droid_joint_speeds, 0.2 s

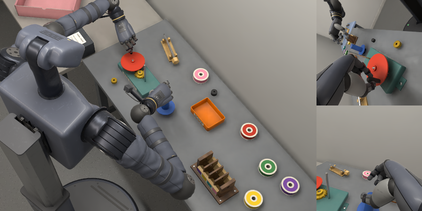R joints 18 39 -61 126 -27 -67 104, 478 -81 161, 50 40 -76, 86 -34 38, 21, tips 15 21 124, 15 72 125, 6 43 74, -10 40 66, -22 39 59. L joints 57 24 -48 42 96 -92 -128, 604 185 102, 21 -28 -94, 63 77 -9, 2, tips 16 -36 124, 17 -60 126, 6 -45 63, -10 -43 56, -22 -42 51. Torso joints 816. Base. Camera -386 -749 1732, 43 33 -84, 62 -79 0

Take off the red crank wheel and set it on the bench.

[0.00, 0.00, 0.00, 0.00, 0.00, 0.00, 0.00, 0.78, 0.000, 0.000, 0.000, 0.000, 0.000, 0.000, 0.000, 0.000, 0.000, 0.000, 0.000, 0.000, 0.000, 0.000, 0.000, -0.14, 0.17, 0.09, 0.38, 0.03, 0.16, 0.35, 1.00, 0.000, 0.000, 0.000, 0.000, 0.000, 0.000, 0.000, 0.000, 0.000, 0.000, 0.000, 0.000, 0.000, 0.000, 0.000, 0.000, 0.000, 0.000, 0.00]
